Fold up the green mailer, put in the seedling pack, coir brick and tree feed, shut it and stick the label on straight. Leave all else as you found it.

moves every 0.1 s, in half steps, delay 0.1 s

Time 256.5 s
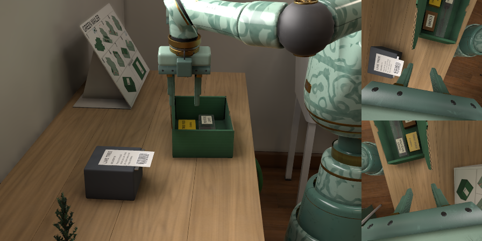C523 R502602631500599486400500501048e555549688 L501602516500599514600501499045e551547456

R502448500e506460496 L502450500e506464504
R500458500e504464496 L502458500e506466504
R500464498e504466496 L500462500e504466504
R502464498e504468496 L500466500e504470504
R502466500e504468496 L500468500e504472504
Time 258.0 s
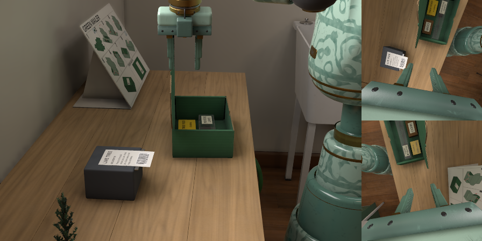C523 R502582630500599486400500501045e557530685 L500582517500599514600500499045e553529459

R465532443500500496500 L467532557500500496500
R469536449 L473536550500500496500
R481542456 L483542542
R489550466500500500495 L489548534500500500495
R494558478 L496556522
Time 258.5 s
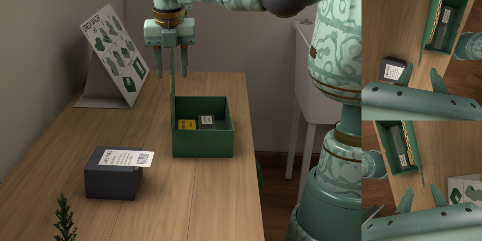C523 R494592616503599486400503501043e548535671 L493592531504599514600496499044e544534473

R498560488 L500558512
R502538494 L502538504
hold
L502498500
R500498500500500500460 L502498500500500502460
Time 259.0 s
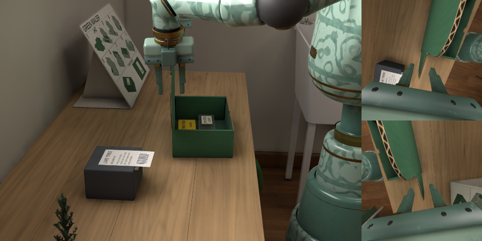C523 R493602614503599486400503501040e547541667 L493602533504599514600497499040e544540477

R500498500
hold
hold
hold
hold
hold
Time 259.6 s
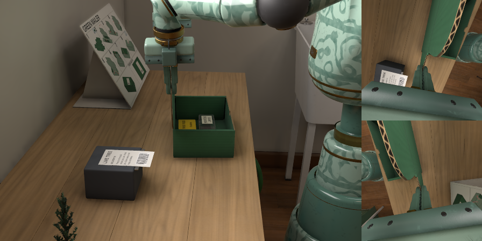C523 R493602614503599486400503501002e547541667 L493602533503599514600497499002e544540477

hold
hold
R502496500
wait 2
R500498500
R502498500498504500500 L502498500500494498500
R512498500500530502500 L512498502500468500500
R522498498500558502500 L522498504498442500500
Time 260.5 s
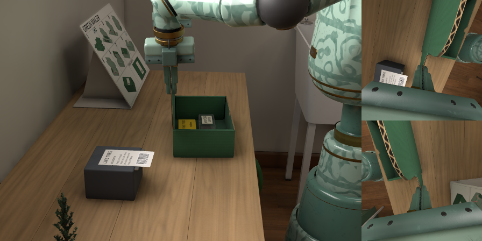C523 R493602614503599486400503502002e547541667 L493602533503599514600497501002e544540477

R528496494500570502500 L528498506498432500500
R530498489500572502500 L530498509500428502500
R528500486500572504500 L528500512500428502500
R526500484500572504500 L526500516500428504500
R526500482498572506500 L526502518500426504500
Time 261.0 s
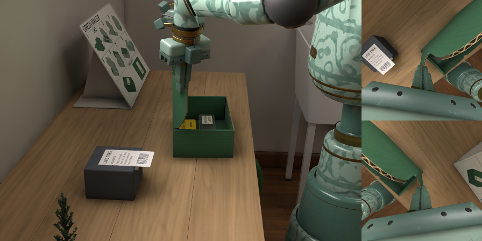C523 R500602612491599489420499560002e550539673 L500602535491599512581500559002e547538471

R524502480498572506500 L524502520502428506500
R522502478496572508500 L522504522504428508500
R520504478494572510500 L520504524506428508500
R518504476492572512500 L518504524508428510500
R518508478492568514500 L518508522508434514500
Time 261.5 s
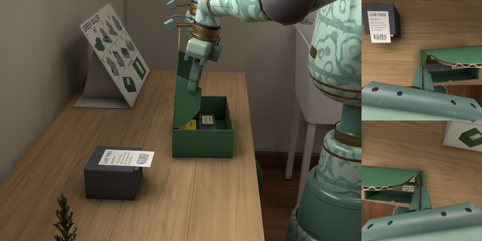C523 R506603606478598497477498597002e549539672 L506603541478597503524502597002e545537473

R526516488492542528500 L528518512506458528500
R538526497497514542500 L538526503505486542500
R544532501499502548500 L544532499503498548500
R540536501499502548500 L540536497503498548500
R534540501499502550500 L534538497503498548500
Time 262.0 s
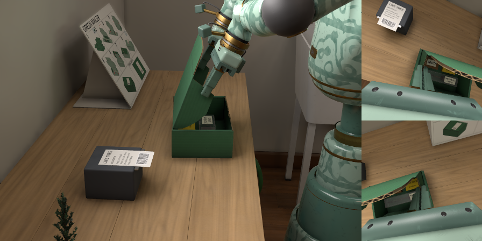C523 R514608603449586502508503600002e552547672 L514608544448586499494497600002e547545475

R530544501501502550500 L530542497501498550500e534572511
R528546502501502550500 L528544498501498550500e542576515
R524548502499500548500 L524546498503500548500e558584513
R518548502499500548500e548568477 L518548500503500548500e566584513
R514544502501502542500e556568477 L514542498501498544500e564572517
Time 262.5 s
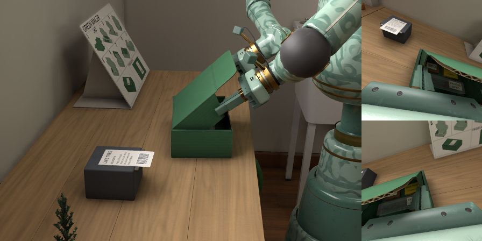C523 R522620603415553502506507600002e562565669 L521620544415553500496494600002e558565477

R510528502500502524500e538542485 L510526498500500526500e540540509
R504512502500500508500
R500504502
hold
L502500498500500500524
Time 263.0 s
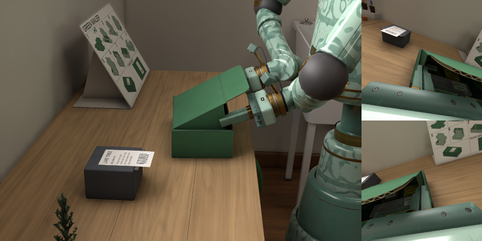C523 R524625603406534502505507600002e570574665 L523626544406534500497493600002e567575480

hold
hold
hold
L504498500
L522490502
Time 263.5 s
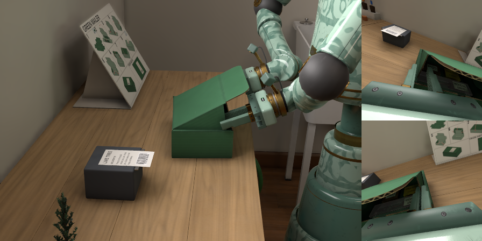C523 R524626603406534502505507600002e570574665 L523626544406534500497493600026e567575480

L540484501e536518485
L550480499
L548478495498504498500
L532474473488524488500
L517468452476546478500e451396411
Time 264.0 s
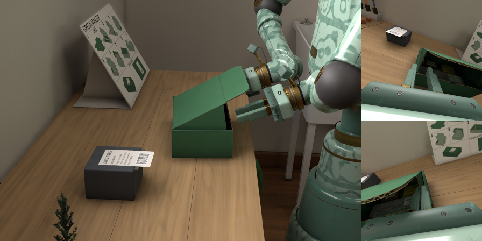C523 R524626603406534502505507600002e570574665 L535621543407536503501494600026e574578476

L507462448468554471500e442364409
L501460460463554467494e469368419
L496456480459550465500e483384438
L492452496457546463495e471392470
L486450508457544461500e446384503
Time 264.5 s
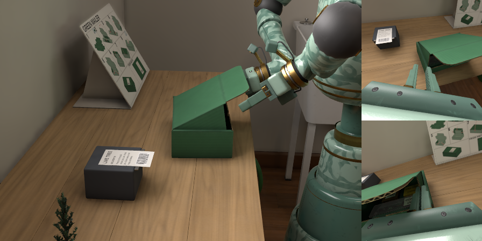C523 R524626603406534502505507600002e570575665 L535610533430566525548519586015e565547455

L486448514457544459495
L486450520455544459500
L490456526457544463500
L493464540463540469500
L497474554472536474497
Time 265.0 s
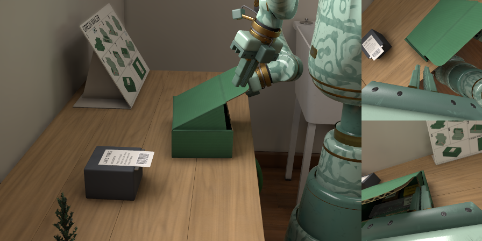C523 R524626603406534502505507600002e570575665 L532598538468594514584522549010e549516464

L501488572480532482500
L507500584488530486500
L509506590490530488500
L512510592490530488495
L511516590490530488500
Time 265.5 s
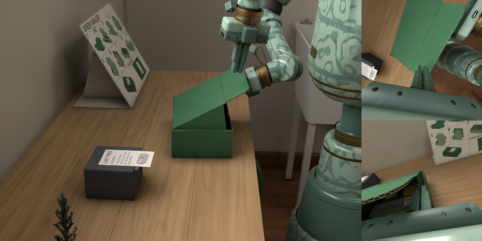C523 R524626603406534502505507600002e570575665 L534597560486599505598513517000e537507492

R500500500498500498524 L509526584492528490500
L509540576494520494500
R504498500 L507546566498510498500
R522490500 L503530538
R542484499 L500510510
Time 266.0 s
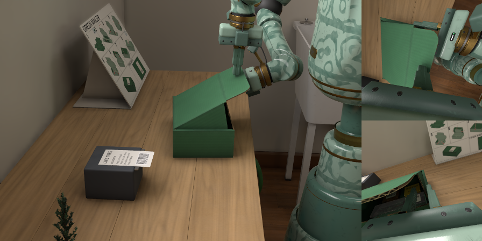C523 R524625603406534502505508600026e570574666 L536606581493600500600507498000e534515517

R550480499
R548480503504496500500e518504514
R532476527514476490500e485452550 L500500500
R515472552526454478497e464394591
R499476554532446471500e470370597
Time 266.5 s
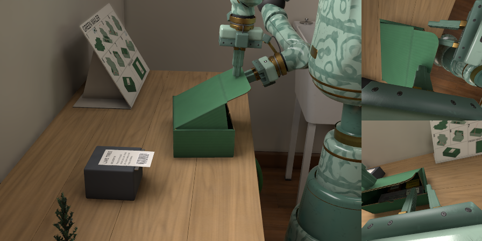C523 R536619607409540493492501600024e573572672 L536606581493600501600507499000e534517518

R489482542533446467494e489376584
R478486526535446465500e499390564
R468490515537448463493e495406538
R458494503537450463500e474420510
R452498497535450463497e454430485
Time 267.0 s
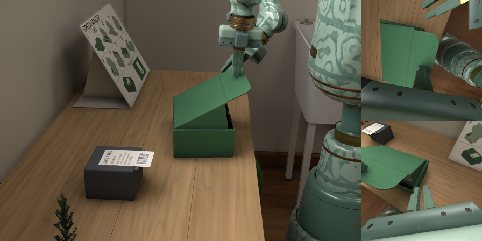C523 R530616615437572472443481580010e569541692 L536606581493600500600507499000e534517518

R452502493535450463500e439434467
R452504493535450463495e431442447
R454512489531446465500e431458435
R454522483525442470500e441484433
R454534477518438474500e449518427
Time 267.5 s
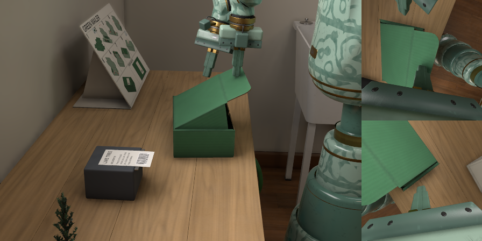C523 R517618613478595477408488536000e553525681 L536606581493600501600507499000e534517518

R461544471510438476500
R480542480502460486500
R494536492
R502534500500498500500
R502530502
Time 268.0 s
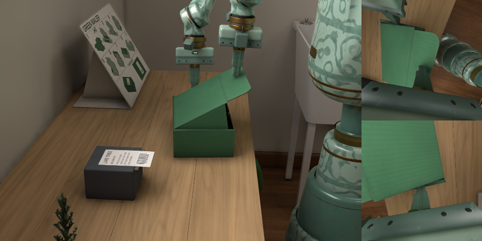C523 R509629608500598479400500501000e545533667 L536606581493600501600507499000e534517518

R500518502
R502512502
L500500500500500498500
hold
hold
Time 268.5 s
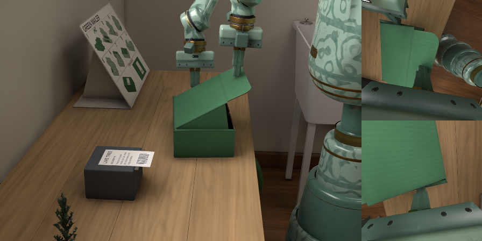C523 R510631608500598478400500501000e545535666 L536606581493600500600507499000e534517518

L516542506500496504500
L532584509500494508500
L538600509500496508500
L536600505500498508500
L526586502500500508500e516582512
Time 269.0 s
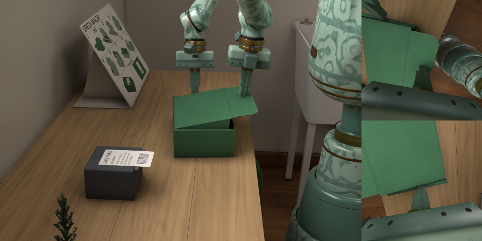C523 R510631608500598478400500501000e545535666 L542624582488599500599512502000e535526523

L514570500500500506500e516576498
L500558498e516558496
L496552500e516554492
L496546500e516554486
L496542498e516544490
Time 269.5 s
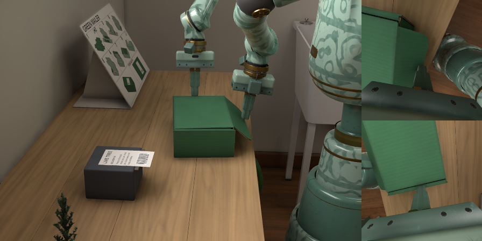C523 R510631608500598478400500501000e545535666 L543640583484599500599516502000e539544525

L498542498
L500540498
L498526498
L496504498
L494482498
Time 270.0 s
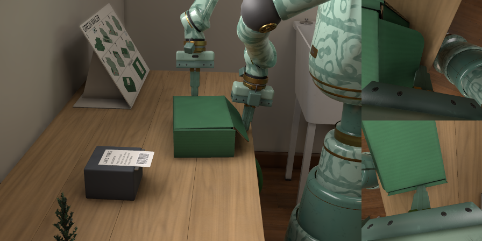C523 R510631608500598478400500501000e545535666 L544647582485599500599515502000e543552524

L490462498500500500513
L490452500500500498500
L490450500500500496518
L486450500500500494500
L482450500500500492510
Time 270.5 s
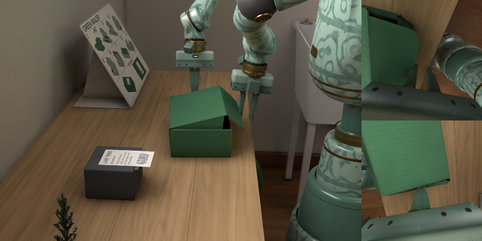C523 R509631608499598478400500501000e545535666 L543637582487599500599513502021e540546522

L480452500502500492500
L476458502502500492500
L456474501500500494500
L442494501500500496500
L458524501
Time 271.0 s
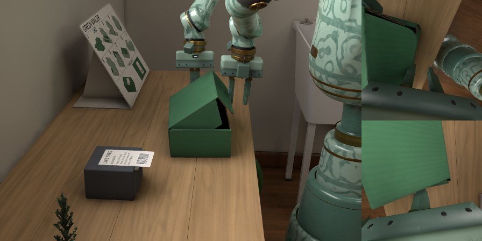C523 R509631608499598478400500501000e545535666 L536627582494600500600506502030e537539519

L482544500
L496534500500500500500
hold
hold
L496524500500500496470
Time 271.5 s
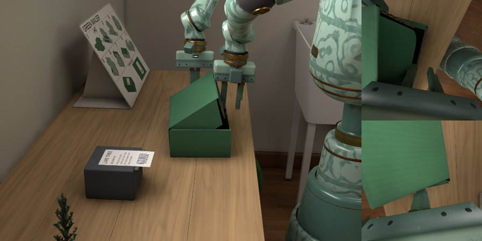C523 R509631608499598479400499501000e545535666 L533631582493600500600507502030e538542519

hold
hold
hold
hold
hold
L502506500500502496500
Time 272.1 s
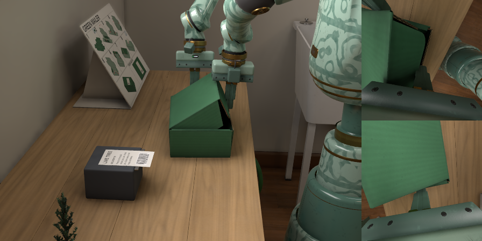C523 R509631608499598478400499501000e545535666 L532631582493600500600507502000e538541519

L500490498500504496500
L498488500
L494492500502502500530
hold
L496498500500500500500
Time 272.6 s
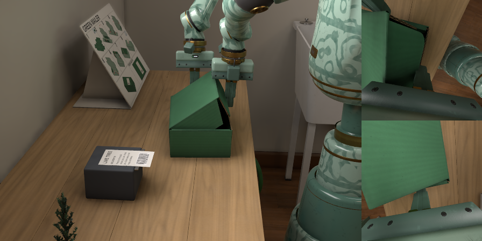C523 R509631608499598478400500501000e545535666 L532629582495600500600505500011e537541518

hold
hold
hold
L494518498
L492536498
L492528498
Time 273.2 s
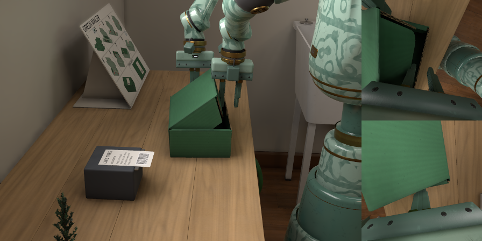C523 R509631608499598478400500501000e545535666 L532630582495600500600505500030e537541518

L494510498
hold
hold
L496502498500500498471
hold
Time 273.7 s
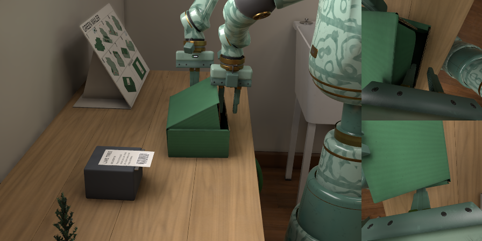C523 R509631608499598478400500501000e545535666 L531634582494600500600506500030e538544519

hold
hold
L502500500
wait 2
R500490508
R496468512
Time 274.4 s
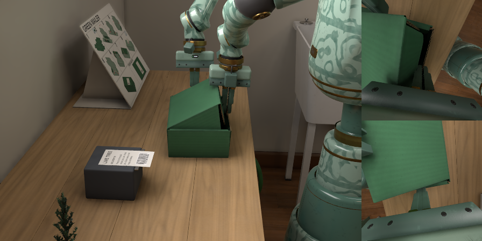C523 R509631608500598478400500501000e545535666 L530634582495600500600505499003e538544519

R492452512500502500500
R494446512
R500430504e500450514
R504422490502500498500
R505454456506498490500
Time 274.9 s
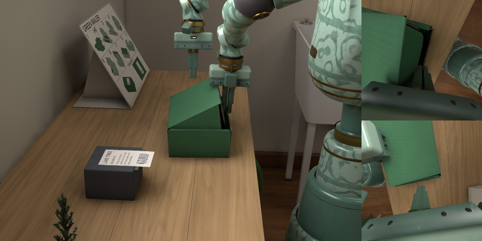C523 R508615610499598479400500502000e546526670 L530634582495600500600505499003e538544519

R507494428508496484500
R517526446
R526538482
R526536500500502502500
R518528502500502504500 L502500502500500504510
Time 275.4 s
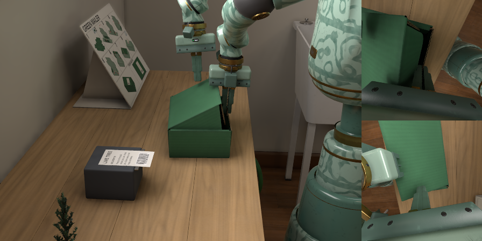C523 R512617599507598483400507500000e541525661 L530634582495600500600505500003e538544519

R512522500500500504500 L498498498500502522500
R510520500498500504500 L496490496501502538500e494478512
R508518502 L502476498501502534500
R508520502500500502500 L514464500500500524500
R508526502502500504500 L532454497500500516500
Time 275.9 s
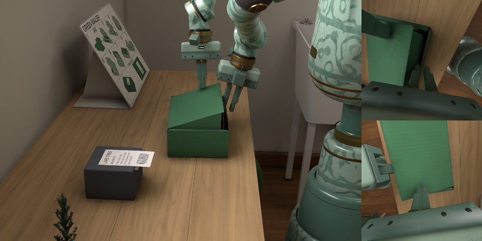C523 R515622599504598482400504501000e541528662 L531631581472596501596528498012e537540520

R508530500500500506500 L542448493500500510505
R504526500 L537460469498500504500
R504524502500502504500 L525474442498500502500
R502520500 L517482428
R500516500 L515482426500500500505
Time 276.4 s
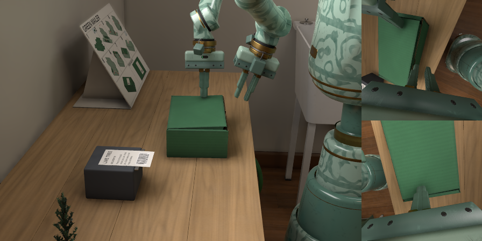C523 R516629599500598482400500502000e542532661 L539620573465594501594535498017e535532517

L515482428
L513484432
L509490460
L504498486
hold
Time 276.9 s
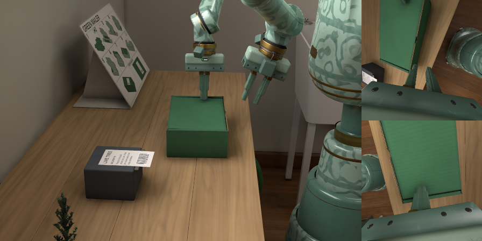C523 R516631599500598482400500502000e542533661 L543616557465594502594535498022e535527501

L500500502
R500496500 L496500494500500502500
R500470502e498474504 L469504461504504518500e509516448
R498442502500504500510e498454512 L445510427509508534500e532548385
R494440504500520500508 L436512409511510540500e560566353
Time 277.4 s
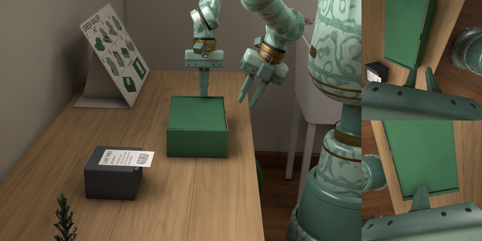C523 R516626600499598482400500502000e542531661 L538617552457590504590543497022e535529496

R492452506500540500500 L434510405511510542503e580560353
R490466514500554500500 L434508407509510544500e594548366
R488478516500558500511 L436506409509510546500e600536384
R488482516500560500500 L436506405511510546500e602526402
R488484516500560498518e504490508 L436508403511510544500e597522422
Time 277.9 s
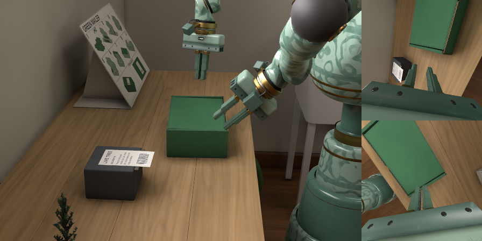C523 R513616603492598484410500544006e542521665 L520620526427566517566575495025e556542460

R488484516500560498500e504492508 L436506405509512544500e573512447
R488486518500562500523 L438508409509512544500e548510471
R486486518500562500500 L439510419509510544500e526522494
R486486518500560500506e502492502 L441516431509510542500e506534512
R488486518502560500500e502496504 L441526455507508532500
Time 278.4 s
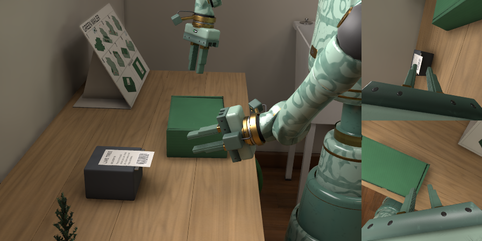C523 R509612607485598491450500587036e543517666 L503622502409530529530595497025e573547448

R490484518502560500506e500490500 L442532477504504520500
R490484518500560500500e498482494 L464522491502500510500
R490486516500556500500 L488508498
R494490510500536500500
hold
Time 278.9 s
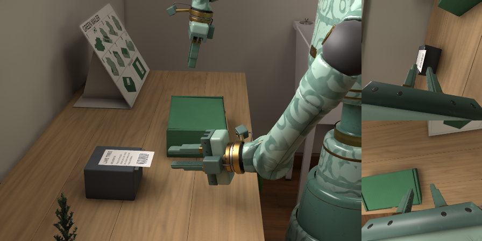C523 R506608612482598501501500600042e543514666 L493627498407517533517598499025e570555455

hold
hold
hold
L476502508
L452506519
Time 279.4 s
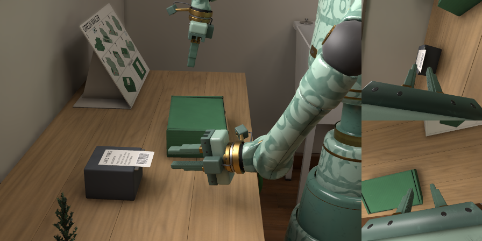C523 R506607612483598501504500600042e543513665 L493627498407517533518598499025e570555455

R500500500 L452506521
L464504515
L472504510
L476504508
L486502506
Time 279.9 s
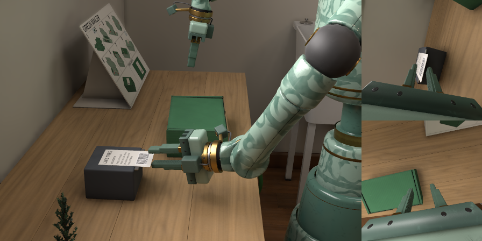C523 R506607612483598501504500600042e543513665 L481629502407517533517599499025e565558462

hold
L500500500
L500500500500500500475
hold
hold
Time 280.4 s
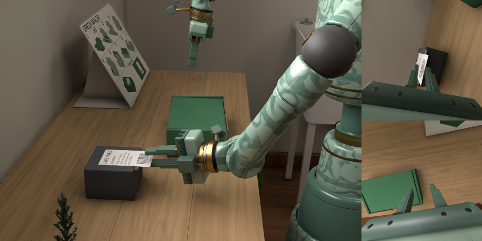C523 R506608612483598501504500600042e543513665 L480629502407517533517598499003e564559464

L502500500
hold
hold
L520464502
L538428505
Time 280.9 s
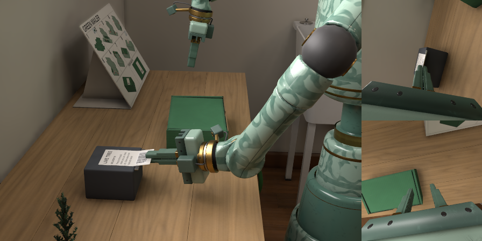C523 R506608612483598501504500600042e543513665 L480629502407517532517598498000e564559464

L552424519e523448446
L551436537e513464466
L549456561e508490486
L549472581500498502500e502512506
L556484597e492530524
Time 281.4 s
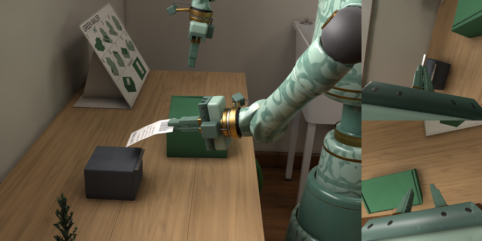C523 R506608612483598501504500600042e543514665 L493613513407517532518598499000e568549453

L558494607500498500500e489544538
L558498611500498500500e487554548
L558498611e489558558
L558498611e493562566
L558498611500498502500e499564574
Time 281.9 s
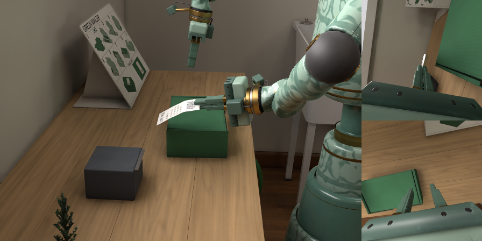C523 R506608612483598501504500600042e543514665 L509612542406517530518598499000e565561464

L552502605e503562580
L542504597500498500500e505554580
L523512584e503542574
L507518566e501530564
L499512536e501514538
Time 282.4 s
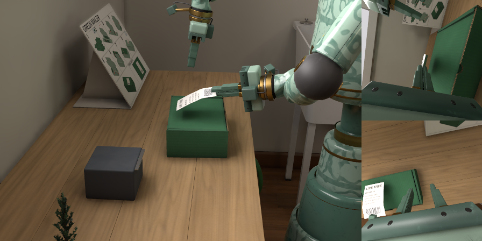C523 R506608612483598501504500600042e543514665 L519614569406517528517598499000e566577485

L500504512e500504512
Le498500502
hold
R500500494 L500500502
R491510464 L496508518
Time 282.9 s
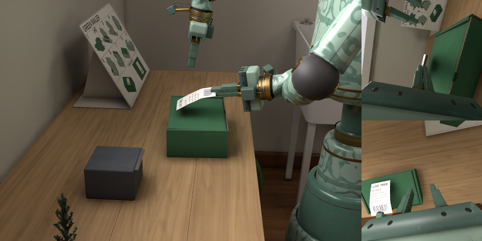C523 R506608612483598501504500600042e543514665 L519615572406517528517598499000e566579490

R483520432 L495518534
R479528418 L496524524
R481532418 L500526508
R485536422 L504526502
R489542426 L506524500
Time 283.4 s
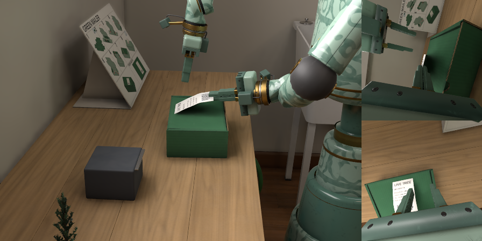C523 R502615594483599501504499600042e537520650 L518621577406517528517599499000e567581496

R493550432 L506522500
R495554442 L506518500
R499544466 L506514500
R502530488 L504510500e500500506
R500522500 Le498498506
